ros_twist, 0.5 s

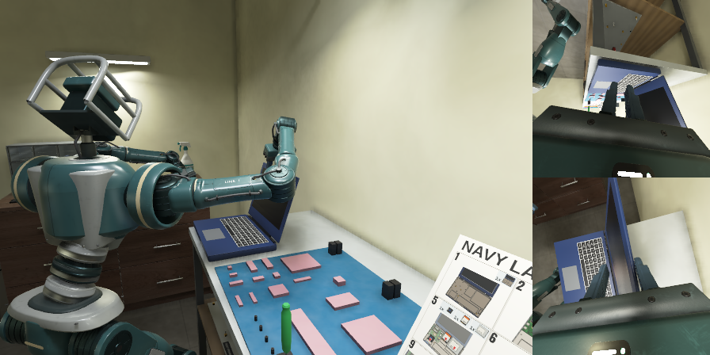R 509 -399 252, 40 32 -86, 63 -77 1, 45. L 537 -8 121, -27 -68 -69, 79 -56 25, 15. Base. Camera -634 -749 490, 93 31 -21, 32 -95 -1

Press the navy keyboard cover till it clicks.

right_twist: {linear: {x: -0.011, y: 0.014, z: 0.007}, angular: {x: 0.00, y: 0.00, z: 0.00}}
right_gripper: {position: 0.044}
left_twist: {linear: {x: 0.000, y: 0.000, z: 0.000}, angular: {x: 0.00, y: 0.00, z: 0.00}}
left_gripper: {position: 0.015}
cmd_vel: {linear: {x: 0.000, y: 0.000}, angular: {z: 0.000}}
